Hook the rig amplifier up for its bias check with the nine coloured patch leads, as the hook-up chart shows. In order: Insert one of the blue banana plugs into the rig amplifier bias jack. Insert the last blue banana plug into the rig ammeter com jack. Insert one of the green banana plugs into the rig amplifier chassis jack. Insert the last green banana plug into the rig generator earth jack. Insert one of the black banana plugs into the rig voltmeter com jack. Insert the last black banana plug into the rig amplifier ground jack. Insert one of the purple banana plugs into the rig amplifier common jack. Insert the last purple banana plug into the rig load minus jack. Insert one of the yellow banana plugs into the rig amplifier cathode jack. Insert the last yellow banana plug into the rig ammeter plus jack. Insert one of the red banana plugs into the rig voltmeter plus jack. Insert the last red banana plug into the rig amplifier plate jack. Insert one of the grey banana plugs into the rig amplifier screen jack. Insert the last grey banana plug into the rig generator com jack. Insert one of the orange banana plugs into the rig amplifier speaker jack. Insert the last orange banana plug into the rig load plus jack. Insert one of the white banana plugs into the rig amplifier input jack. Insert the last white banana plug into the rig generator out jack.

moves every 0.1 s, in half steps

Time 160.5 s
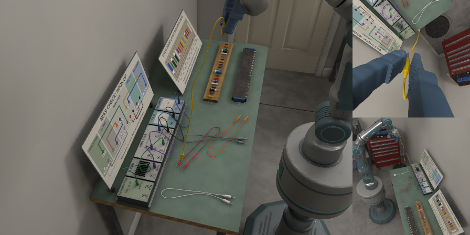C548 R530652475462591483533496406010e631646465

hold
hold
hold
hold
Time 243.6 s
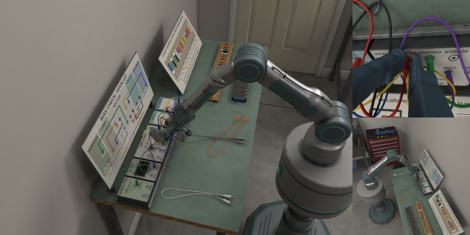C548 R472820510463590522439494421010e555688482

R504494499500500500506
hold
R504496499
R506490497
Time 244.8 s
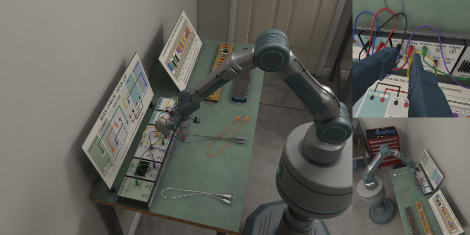C548 R484795504474593527449511415024e570670475

R577496502506488463500
R576508507504488461500
R574518509502490461500
R573520511502490461500
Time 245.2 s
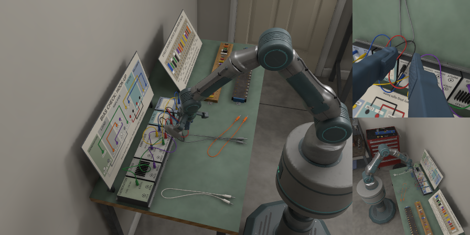C548 R499795505495595529461525412024e572669475

R571520511500490462500
R568518510498492462500
R568520510494492460500
R568518510492494461500
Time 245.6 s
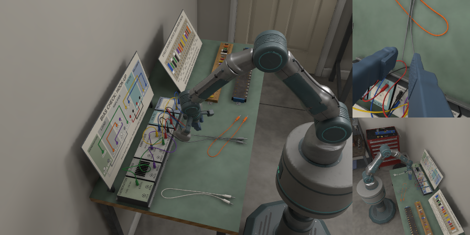C548 R512800507518594529475533409024e568672476

R564518510492494463500
R564518508490494463500
R564518508488494463500
R562516511486496464500
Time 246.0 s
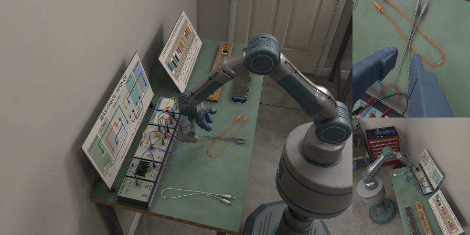C548 R525804509541588524488531406024e563677480

R560516509486498464500
R560516509484500464508
R558516509483500466500
R558516509481502467500
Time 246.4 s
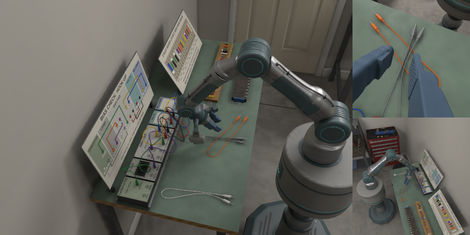C548 R537807511561578515495523403032e558685485

R556516510479502467500
R556516510477502467500
R556516508477504469500
R554516508477506471500
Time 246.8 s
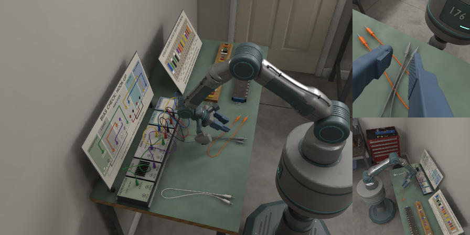C548 R548811513577564503497508400032e553694492

R552514508475508471500
R550514510476508473500
R550514510476508473500
R546516507479508479500
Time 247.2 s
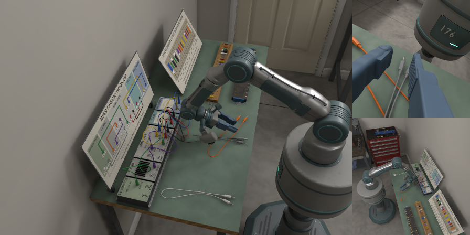C548 R558814515587547489492492401032e550705501

R539520504486506486500
R529516504493502493500
hold
R504500499500500500500
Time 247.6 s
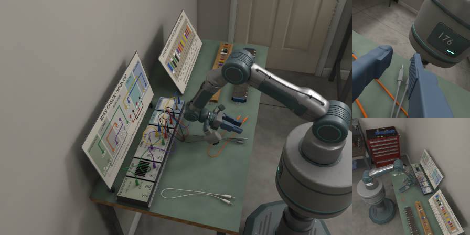C548 R563818516590540483488485402032e550710505

hold
R502498498
R502498498502500502492
R504500497507498503500
R506502497511498504500
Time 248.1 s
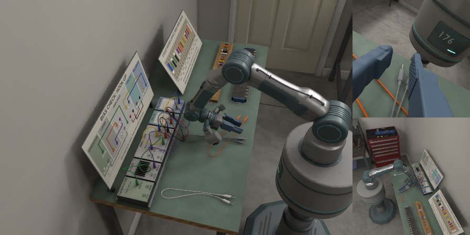C548 R563818516590541484488487402031e550710505

R509506495518496509500
R511510492524494512500
R513512492529494516500
R515514492529496518500
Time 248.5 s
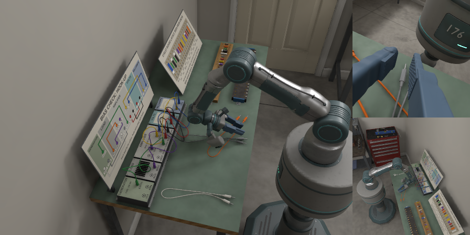C548 R565820515587549494492501400024e551704501

R515514494527498520500
R515516494528498522500
R513516494526500522500
R513518492524500523500
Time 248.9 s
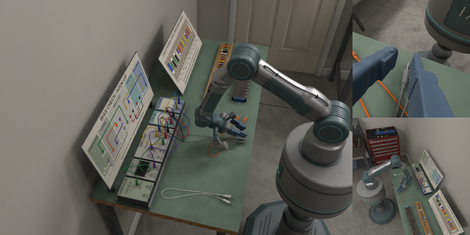C548 R568824514579561506492520402024e553697496

R511518494517502520500
R508518497512502514500
R504518499
R502520500
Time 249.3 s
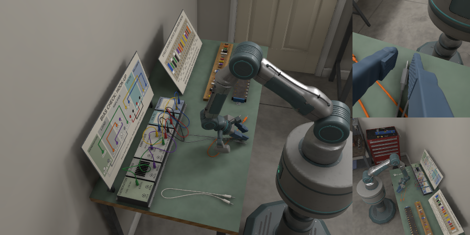C548 R570828513573568511488528405024e554695494

R500518500
R502512498
R500504490
R501498480
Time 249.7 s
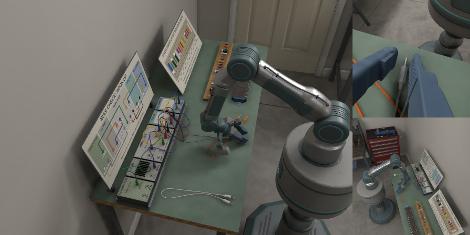C548 R570831513573568511488528405024e552697495

R498498474
R498496474
R499488482
R501476492500500500508
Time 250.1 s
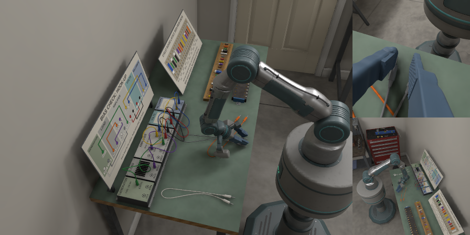C548 R569830508573568511488528405024e552696491

R502476498497498496500
R502482500493496491500
R500486502486496486500
R497482505481496481500
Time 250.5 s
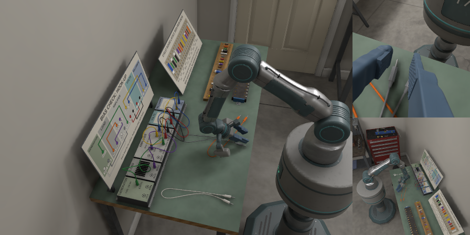C548 R569826508576564509492524403032e552695491

R493484509476496477500
R490488514474498478500
R489494518472500478500
R487496518473502480500
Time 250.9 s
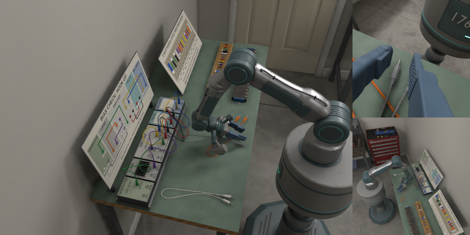C548 R566824510585553500496507400032e549703496

R486498516473502482500
R488498516473504484500
R492498513478504487500
R495498509485502492500
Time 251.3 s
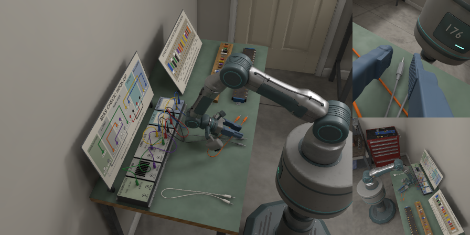C548 R563824514590542489493489401032e548713503

R498498502491500497500
hold
hold
R508512499502502500487
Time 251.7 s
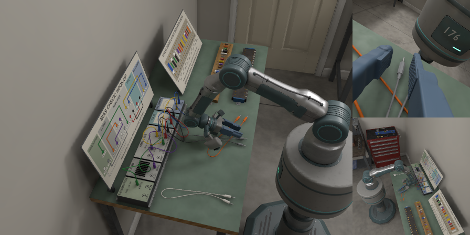C548 R563824514590541487493485401032e547714503

R512524498502504500486
R512526498
R508520499
R506516501500500500500
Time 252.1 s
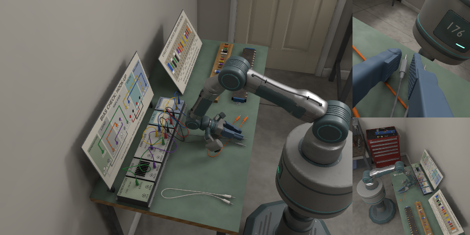C548 R565828514590540486491486401018e547718505

R504512501500500500497
R502508502
R502504500
R502504500
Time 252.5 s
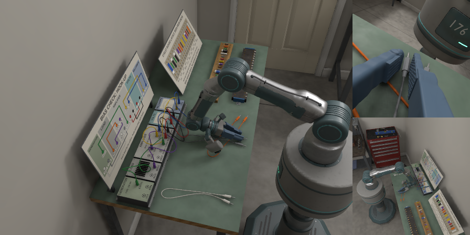C548 R565830515591540486491486401014e546720505

R502504500500500500486
hold
hold
hold
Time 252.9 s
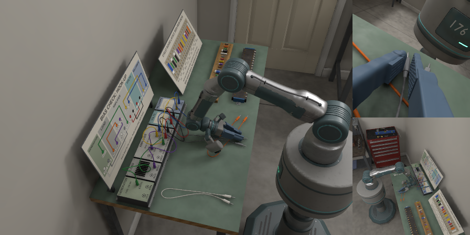C548 R565831515591540486491486401010e546720506

hold
hold
R499480496501500506500
R495458495503500510500
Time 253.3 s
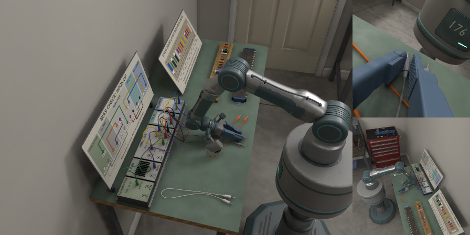C548 R565829515590541486491486401010e547719505

R493430495509502519500
R491420493514504526500
R478422491517504532500
R466432487517502532500
